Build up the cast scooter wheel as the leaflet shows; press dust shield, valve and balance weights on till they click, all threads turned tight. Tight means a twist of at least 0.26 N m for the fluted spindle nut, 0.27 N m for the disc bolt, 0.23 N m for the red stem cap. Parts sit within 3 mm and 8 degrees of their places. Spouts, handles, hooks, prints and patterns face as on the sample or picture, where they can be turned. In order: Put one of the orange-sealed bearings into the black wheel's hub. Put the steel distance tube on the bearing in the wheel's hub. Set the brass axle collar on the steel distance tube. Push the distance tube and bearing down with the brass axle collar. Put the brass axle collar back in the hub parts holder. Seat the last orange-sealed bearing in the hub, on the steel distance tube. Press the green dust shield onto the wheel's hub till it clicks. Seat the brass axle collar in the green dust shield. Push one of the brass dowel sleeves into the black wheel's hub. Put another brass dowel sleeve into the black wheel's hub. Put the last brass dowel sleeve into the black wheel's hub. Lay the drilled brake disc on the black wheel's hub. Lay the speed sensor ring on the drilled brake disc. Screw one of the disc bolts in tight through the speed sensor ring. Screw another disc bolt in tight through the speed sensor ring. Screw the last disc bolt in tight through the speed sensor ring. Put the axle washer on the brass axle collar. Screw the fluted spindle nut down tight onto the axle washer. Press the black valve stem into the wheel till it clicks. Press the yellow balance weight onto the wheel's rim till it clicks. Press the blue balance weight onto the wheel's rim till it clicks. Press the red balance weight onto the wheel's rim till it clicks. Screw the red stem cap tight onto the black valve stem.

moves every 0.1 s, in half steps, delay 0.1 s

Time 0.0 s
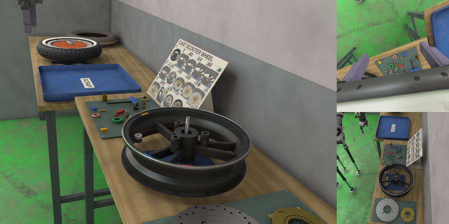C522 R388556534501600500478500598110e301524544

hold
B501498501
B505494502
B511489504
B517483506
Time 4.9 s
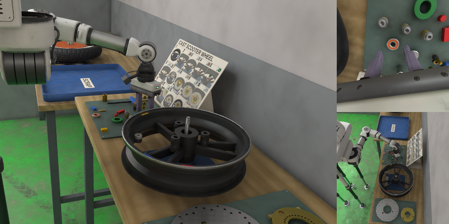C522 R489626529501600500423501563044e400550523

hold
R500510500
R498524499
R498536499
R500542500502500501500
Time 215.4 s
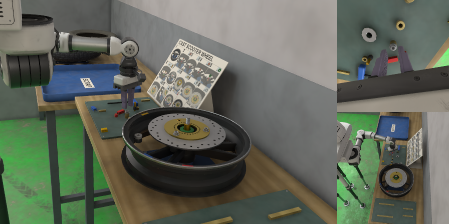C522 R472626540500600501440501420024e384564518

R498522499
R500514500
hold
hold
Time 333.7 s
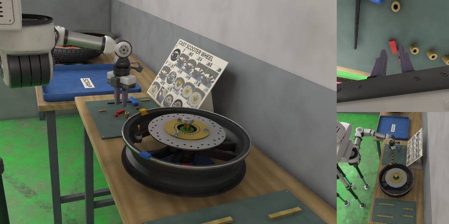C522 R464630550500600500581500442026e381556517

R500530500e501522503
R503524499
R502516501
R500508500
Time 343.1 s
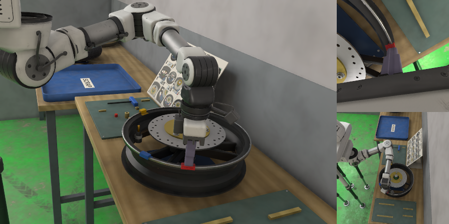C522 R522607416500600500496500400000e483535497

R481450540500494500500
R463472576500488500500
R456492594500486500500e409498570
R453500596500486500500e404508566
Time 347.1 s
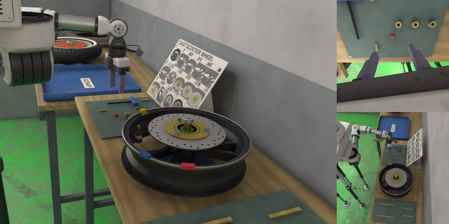C522 R461605540500600501557501418066e374544512

R500482500
hold
hold
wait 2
R500514500500500500460
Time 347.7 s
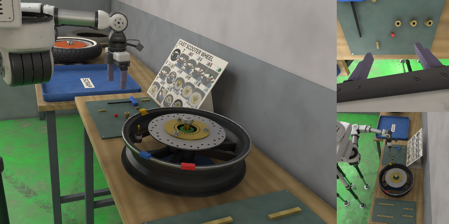C522 R461603540500600501557501418090e375543512

R500530500500500500460
R500552500500502500460e500534504
R502572501500502500460
R502584501500500500460
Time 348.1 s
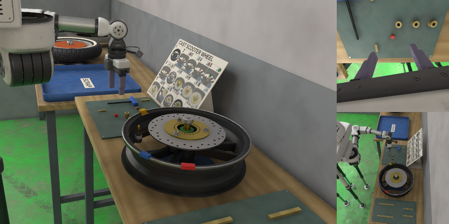C522 R461612540500600501556501417064e375547512

R499580502500500500468
R499560502
R500536500
R500516500
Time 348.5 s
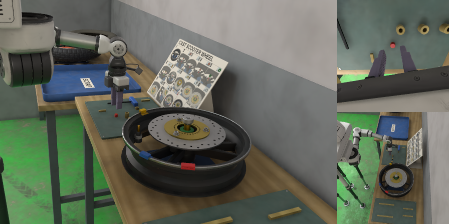C522 R461627540500600500556500417025e375556513

hold
R500500500
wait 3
R500510500
R500520500
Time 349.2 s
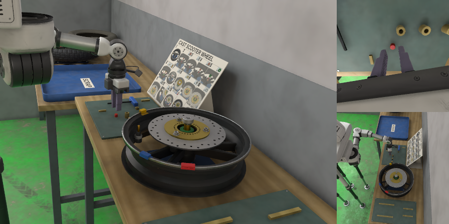C522 R461628540500600501556501417025e375556513

R500528500
R500532500
R500526500
R500518500
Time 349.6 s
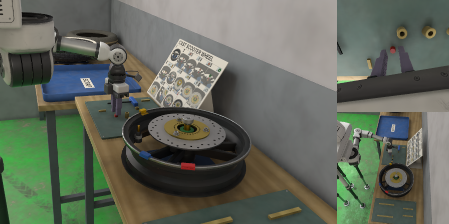C522 R461634540500600501556501417025e376559514

hold
hold
R500500500500500500475
hold
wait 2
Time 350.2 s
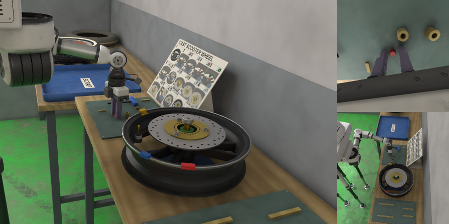C522 R461636540500600501556501417025e376560514

hold
hold
hold
hold
R500486500
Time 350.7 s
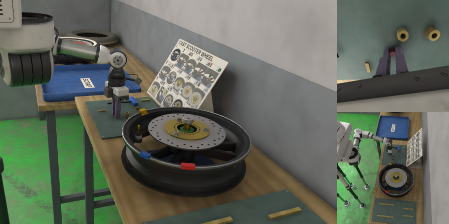C522 R461636540500600501556501417012e376560514

R500468500
R501440496500498500500
R504418489500494500500
R507408475500488500500e495460496
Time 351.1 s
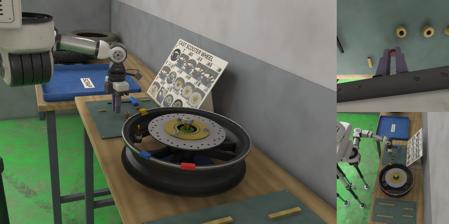C522 R461626540500600501557501418012e375553513

R514408456498480499500
R522422436497468501500
R529440419499458502500
R533462408500452500500
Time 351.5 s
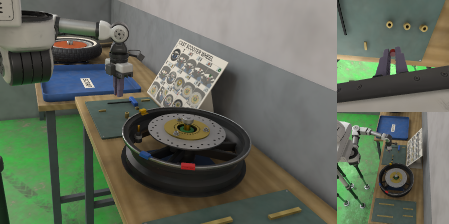C522 R465608529500600501572500431012e376544513

R536478400498450499500
R537488396498448499500
R537492396500448500500
R537494396500448500500
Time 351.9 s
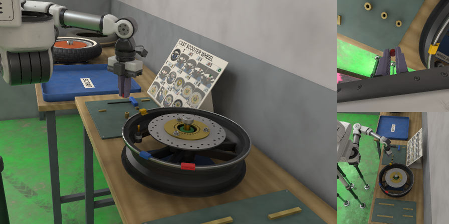C522 R473603507500600501593500462012e385538516

R537494396498446499500
R537494396498446499500
R536494398498448499500
R534496404498450499500e589474508
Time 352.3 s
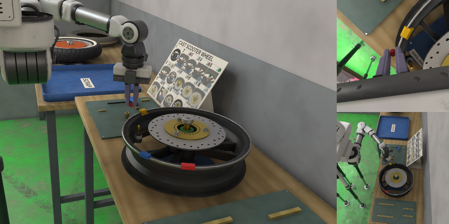C522 R482602484500600501600500501012e402530520

R530500415500456500500e586478505
R519510445500470500500
R509520476498486499500
R502516494
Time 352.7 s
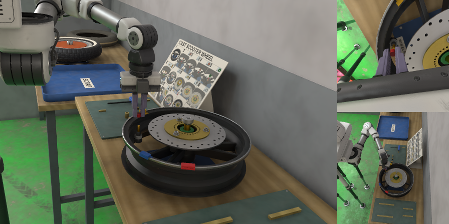C522 R488603469500600501596499528012e415527521

R500506500
hold
R500500500
R500502500
R500510500
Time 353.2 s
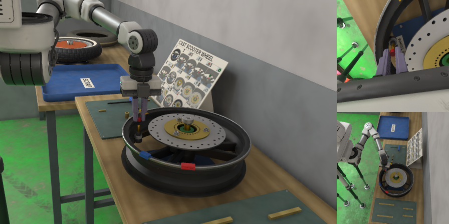C522 R488604468501600500596499528012e416528521

R500518500
R502520501
R502518501
R500514500
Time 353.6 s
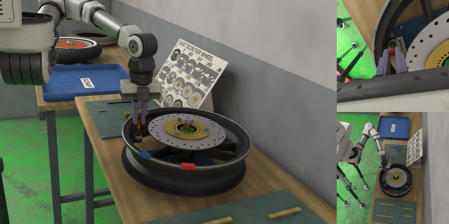C522 R488608469501600500596499528012e417529521

R500512500
R500508500
hold
hold
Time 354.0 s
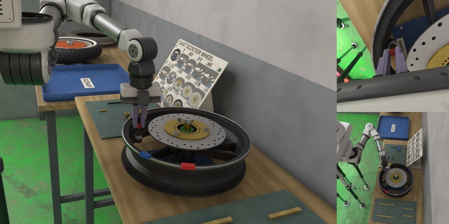C522 R488610469501600500596499528012e417530522

R500502500500542500500
R500502500500586500500
R500502500500602500500
R500502500500604500500
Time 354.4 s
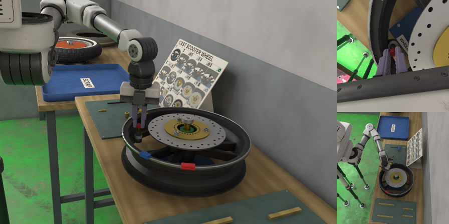C522 R488610469501600500598499479012e417533522

R500502500500604500500
R500502500500604500500
R500502500500604500500
R501500498500604500500
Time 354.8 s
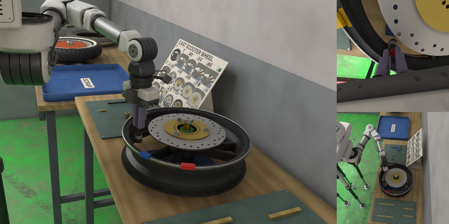C522 R488610469501600500555500416012e417536523

R501500498500606500500
R500500500500604500500
R500500500500604500500
R500500500500604500500
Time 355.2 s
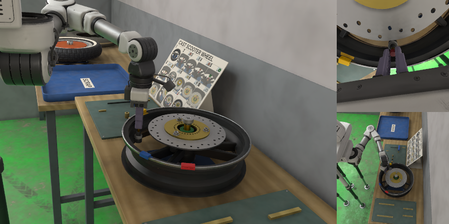C522 R488610468501600501479501402012e417540524

R501500498500602500500e500520504
R501500498500602500500
R500500500500604500500
R500500500500604500500
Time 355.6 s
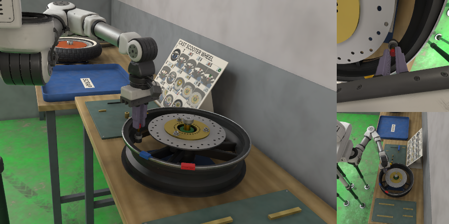C522 R488610468501600500417501445012e417543525

R500500500500602500500
R500500500500602500500
R500500500500602500500
R500498500500602500500
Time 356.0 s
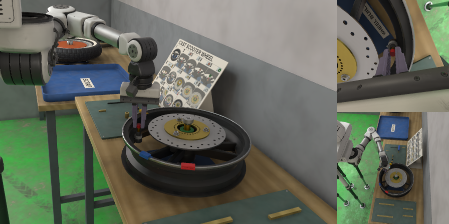C522 R488610468501600500402501519012e417546525

R500498500500604500500
R500498500500604500500
R500498500500602500500
R500498500500602500500
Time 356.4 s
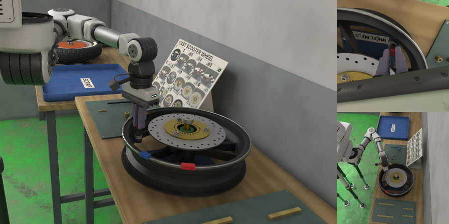C522 R488610468501600500443500582012e417548525

R500498500500604500500
R500498500500604500500
R500498500501602498500
R500498500501596498510
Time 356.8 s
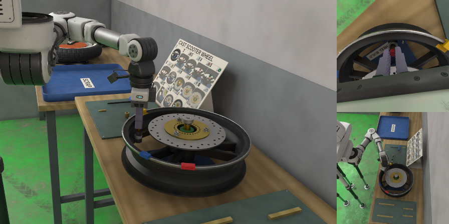C522 R488610468501600500517500599012e417551526

R500498500500562500500
R500498500500524500500
R500498500500502500500
R500498500500488500500e503502499
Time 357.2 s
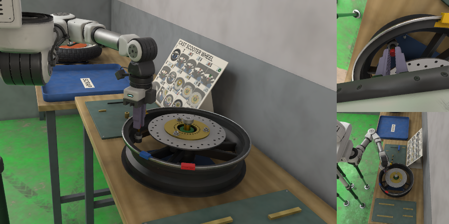C522 R488610468501600500543500590022e417551526

R500500500500452500500
R500500500500414500500
R500500500500398500500e500494500
R501500498500394500500
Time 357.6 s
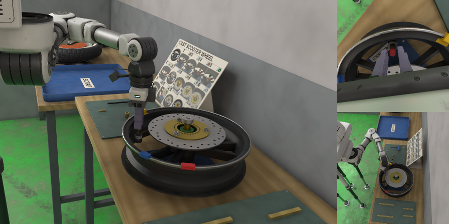C522 R488610469501600500491500600022e417550526

R501500498500394500500
R500500500500394500500
R500500500500394500500
R500500500500394500500
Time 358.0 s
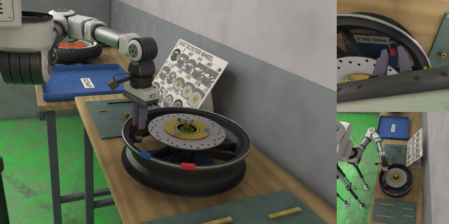C522 R488610468501600501422500563022e417547525

R500500500500394500500e497496501
R500500500500394500500
R500500500500396500500
R500500500500396500500
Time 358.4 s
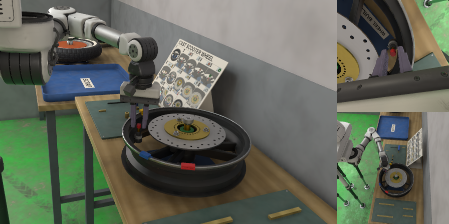C522 R488610468500600501401500488022e418545525

R500500500501394498500
R502500501499394497500
R500500500498394499500
R500500500500394500500
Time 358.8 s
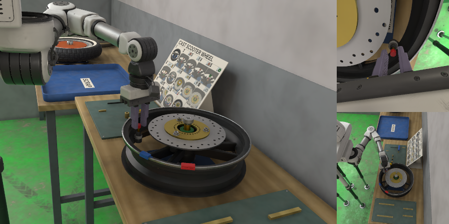C522 R488610468501600500439501421022e417542524

R500500500500394500500e501488498
R500500500500394500500
R500500500500394500500
R500500500500396500500
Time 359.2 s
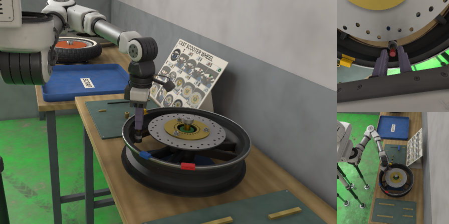C522 R488610468501600501515501401022e418538524

R500500500500396500500
R499500502500394500500
R500500500500394500500e496486499
R500500500500394500500
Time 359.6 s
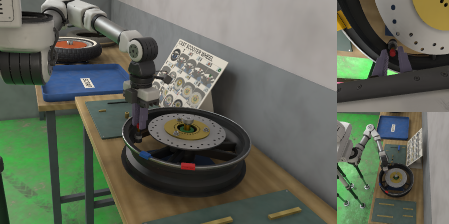C522 R488610469500600501581500441022e417534523

R500500500500394500500
R500500500500402500478
R500500500500436500500
R500500500501474498500
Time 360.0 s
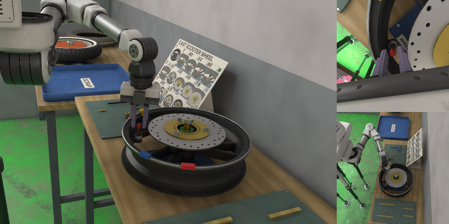C522 R488610469500600500600500501022e418531522

hold
R500498500500500500500
hold
hold
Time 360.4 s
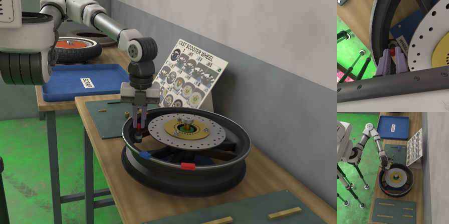C522 R488610468501600500600499506012e417530522

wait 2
R500500500500544500500e498518506
R500500500500590500500
R500500500500606500500
R500500500500606500500
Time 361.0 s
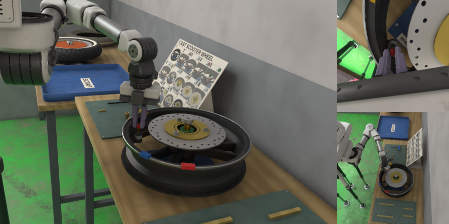C522 R488610468501600500593499464012e417534523

R502500501500606500500
R502500501500606500500
R502500501500606500500
R502500501500606500500
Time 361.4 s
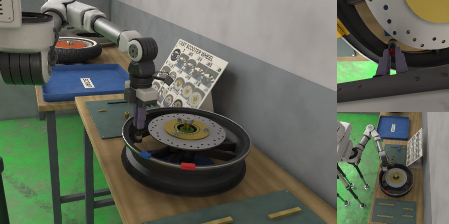C522 R488610468500600500539500408012e417538524

R502500501501606498500
R503500499501606498500
R503500499501606498500
R501500498501606498500
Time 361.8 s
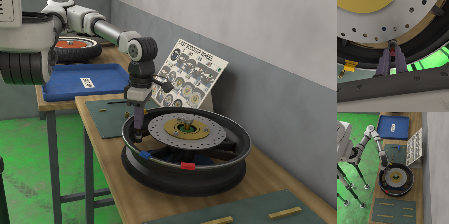C522 R488610468500600500462500408012e417541524

R500500500501608498500e499522502
R500500500500608500500
R501500498500606500500
R501500498500606500500
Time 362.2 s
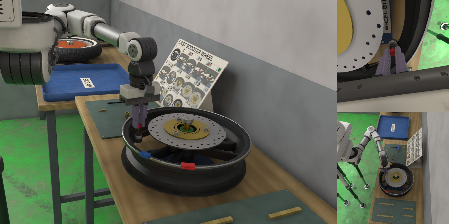C522 R488610468501600500407501464012e417545525

R501500498500606500500
R501500498501606498500
R500500500501608498500
R500500500500608500500
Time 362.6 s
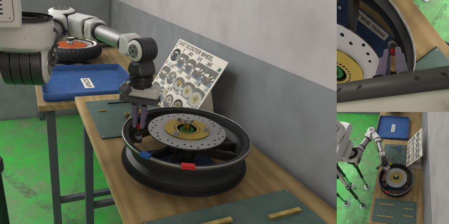C522 R488610468501600500409501542012e417547525

R500500500500606500500
R501500498500606500500
R500500500500606500500
R500500500500606500500
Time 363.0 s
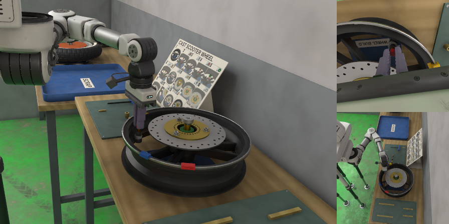C522 R488610468500600501467500595012e417549525

R500500500500606500500
R500500500500600500510
R500500500500564500500
R500500500500526500500
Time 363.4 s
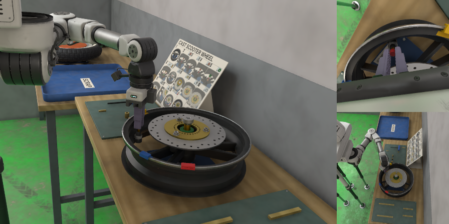C522 R488610468501600500540500592012e417551526

R500500500500504500500
R500500500500488500500e500504500
R500500500500450500500
R500500500500414500500
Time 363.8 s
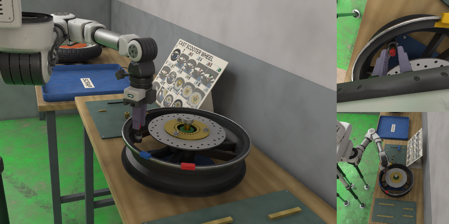C522 R488610468501600500537500593022e417551526

R500500500500398500500e500494500
R501500498500394500500
R501500498500394500500
R500500500500394500500
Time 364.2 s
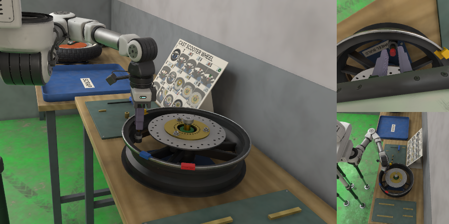C522 R488610468501600501462500593022e418549525

R500500500500394500500
R500500500500394500500
R500500500500394500500e497496501
R500500500501394498500
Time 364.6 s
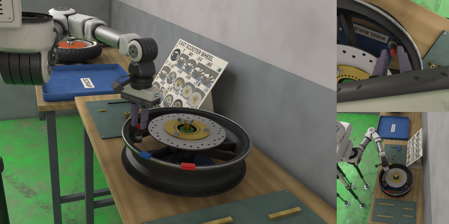C522 R488610468500600501407500538022e418547525

R500500500501394498500
R500500500498396499500
R502500501498396499500
R502500501500394500500
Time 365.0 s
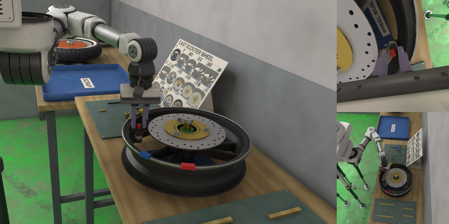C522 R488610468501600500408501460022e417544525

R500500500500394500500
R500500500500394500500e498490499
R500500500500394500500
R500500500500394500500
